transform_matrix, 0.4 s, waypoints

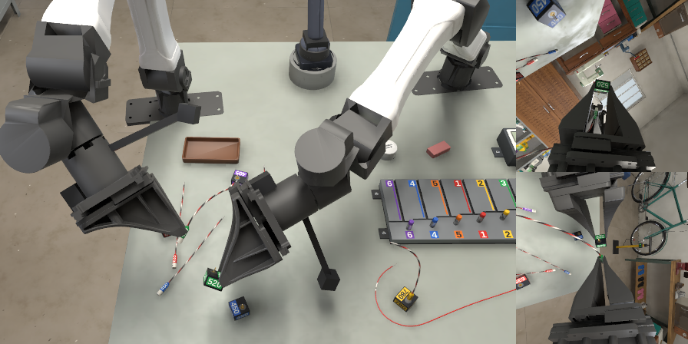R 463 -279 178, 62 43 -66, 70 9 71, 6. L 510 -224 122, 30 -92 -27, 73 4 69, 24. Camera 786 -217 692, -61 8 -79, 13 99 -1
right matrix: -0.359 0.702 0.615 0.463 0.901 0.087 0.426 -0.279 0.245 0.707 -0.664 0.178; gripper: 0.006
left matrix: 0.617 0.727 0.303 0.510 0.401 0.041 -0.915 -0.224 -0.677 0.686 -0.266 0.122; gripper: 0.024

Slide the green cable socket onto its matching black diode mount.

right matrix: -0.338 0.720 0.606 0.475 0.890 0.036 0.454 -0.249 0.305 0.693 -0.653 0.163; gripper: 0.000
left matrix: 0.620 0.724 0.301 0.510 0.396 0.043 -0.917 -0.225 -0.677 0.688 -0.260 0.125; gripper: 0.014
